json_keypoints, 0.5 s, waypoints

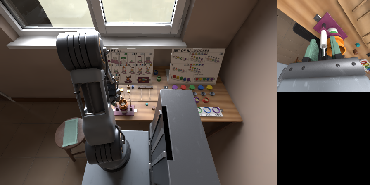R 112 -317 867, 0 0 -100, -57 -82 0, 34. Base. Head -89 54. Camera -59 93 1547, 1 -58 -81, -100 -2 0
{"arm": {"points": [112.4, -316.4, 987.3, 127.1, -294.5, 867.2, 96.7, -338.8, 867.4]}, "base": [0.0, 0.0, 0.000], "head": [-1.550, 0.948]}

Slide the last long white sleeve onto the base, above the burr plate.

{"arm": {"points": [117.3, -342.4, 1042.9, 132.3, -320.8, 922.8, 101.5, -364.8, 923.1]}}
